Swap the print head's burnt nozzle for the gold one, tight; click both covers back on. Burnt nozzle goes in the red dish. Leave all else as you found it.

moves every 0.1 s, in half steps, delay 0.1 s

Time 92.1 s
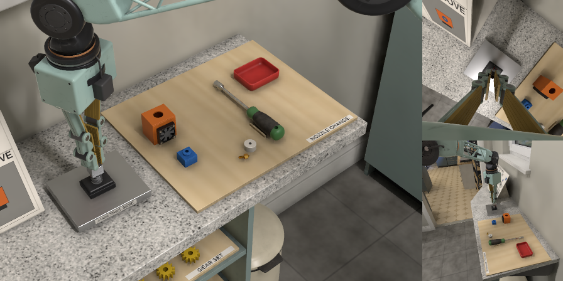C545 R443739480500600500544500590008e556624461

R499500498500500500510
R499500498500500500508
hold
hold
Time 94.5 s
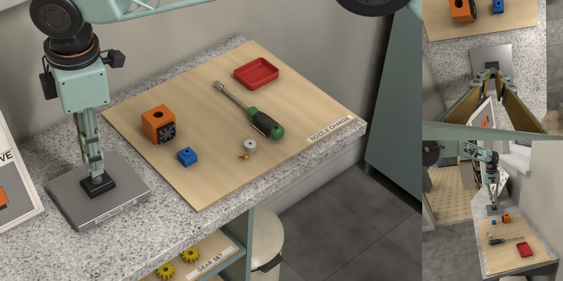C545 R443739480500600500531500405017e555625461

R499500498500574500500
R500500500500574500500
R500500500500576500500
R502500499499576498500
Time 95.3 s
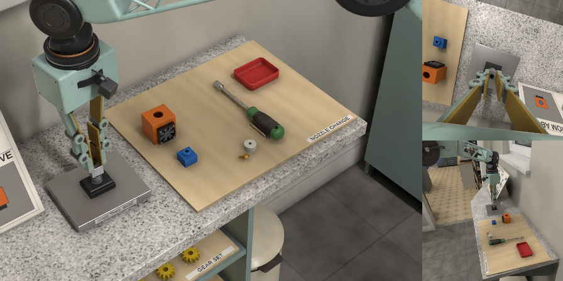C545 R443739480500600500426500433017e555625461

R501502502502576499500
R500500500502574499500
R500500500500574500500
R500500500500576500500
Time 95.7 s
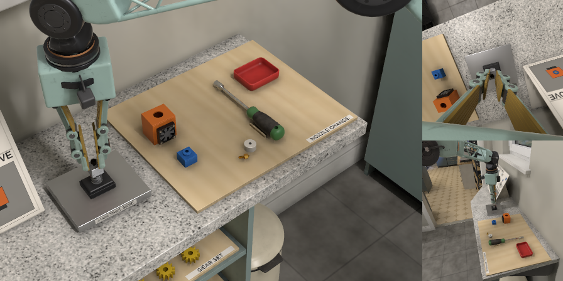C545 R443739480500600500401500485017e555625461

R500500500500576500500
R499500498500576500500
R500500500500576500500
R500500500500574500500
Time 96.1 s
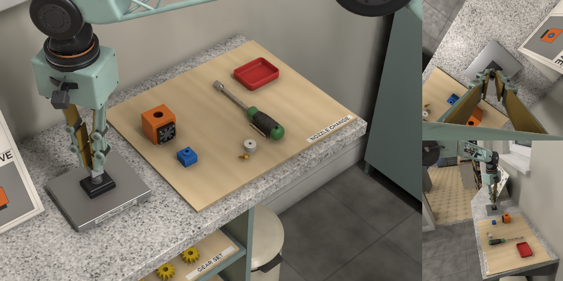C545 R443740480500600500409500541017e555625461

R500500500500572500500
R500500500500560500500
R500500500500542500483
R500500500500522500500
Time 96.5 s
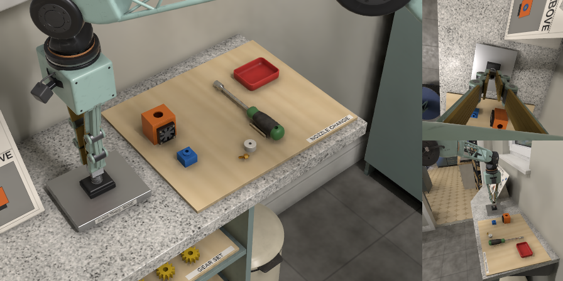C545 R443739480500600500439500579017e555625461

hold
hold
hold
hold
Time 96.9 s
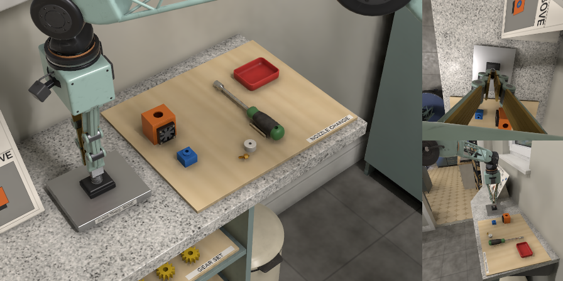C545 R443740480500600500444500583008e555625461

R500498500500496500500
R500498500500480500500
R500498500500460500500
R500498500500440500500
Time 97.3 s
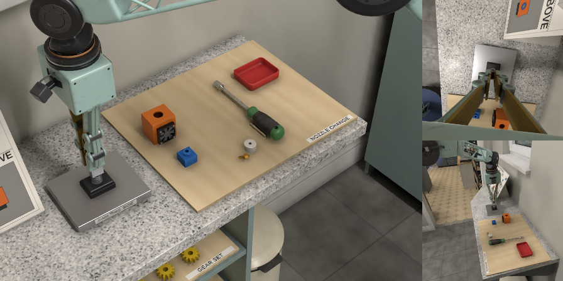C545 R443740480500600500436500577008e555625461

R501498502500430500500
R501498502500426500500
R499498503500426500500
R498498501500426500500
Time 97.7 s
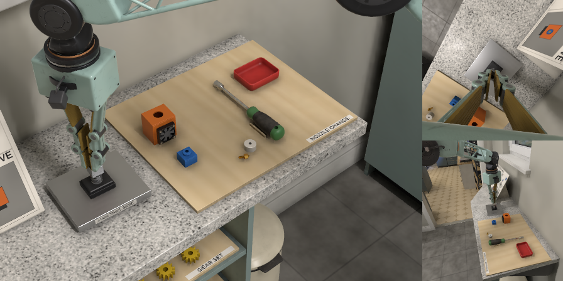C545 R443740479500600500406500533008e555625461

R498498501500426500500
R498498501499424503500
R499498503499424503500
R497498503500426500500
